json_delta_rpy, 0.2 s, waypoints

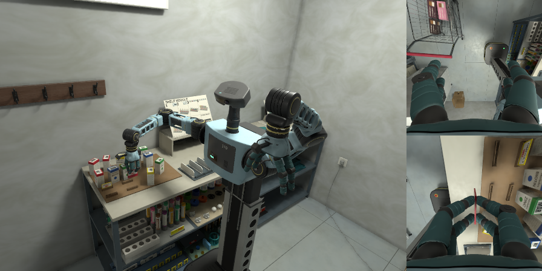R 417 -390 185, 1 -1 -100, 3 -100 1, 0, tips 19 -4 131, 19 9 130, -19 8 131, -19 -5 130. L 341 438 582, 0 0 -100, 0 -100 0, 112, tips 19 66 131, 19 -66 131, -19 -66 131, -19 66 131. Base. Camera 882 789 969, -58 -71 -40, -79 61 6

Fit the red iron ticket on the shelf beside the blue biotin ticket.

{"right": {"position": {"x": -56.4, "y": 36.4, "z": -0.5}, "rotation": {"roll": 0.7, "pitch": 1.0, "yaw": 1.0}, "thumb": {"thumb_x": 0.0, "thumb_y": 19.4, "thumb_z": -11.2}, "index": {"index_x": 0.0, "index_y": -29.3, "index_z": -18.7}, "middle": {"middle_x": 0.0, "middle_y": -29.8, "middle_z": -19.5}, "ring": {"ring_x": 0.0, "ring_y": 25.3, "ring_z": -17.4}}, "left": {"position": {"x": 0.1, "y": 0.1, "z": 0.0}, "rotation": {"roll": 0.0, "pitch": -0.1, "yaw": 0.0}}, "base": {"forward": 0.1, "left": 0.0, "turn_left": 0.0}}
